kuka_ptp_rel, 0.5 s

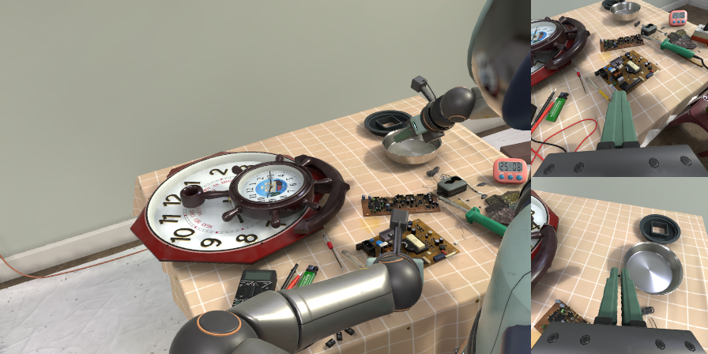R joints 93 112 -106 107 -136 41 57, 371 -660 633, 60 -47 -64, -63 -78 -2, 4. L joints 93 -7 -111 110 26 -40 -100, 284 -245 624, 21 -79 -58, -97 -26 0, 0. Torso joints 26. Camera 115 408 1247, 44 -72 -53, -89 -44 -14

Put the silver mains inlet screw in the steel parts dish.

R: PTP_REL {A1 1.43, A2 -10.23, A3 -7.21, A4 -16.63, A5 -5.18, A6 2.79, A7 16.39}
R: GRIP(0.0)
L: PTP_REL {A1 0.30, A2 0.02, A3 0.15, A4 0.12, A5 0.30, A6 -0.01, A7 -0.02}
SET_torso({t1 -1.7})
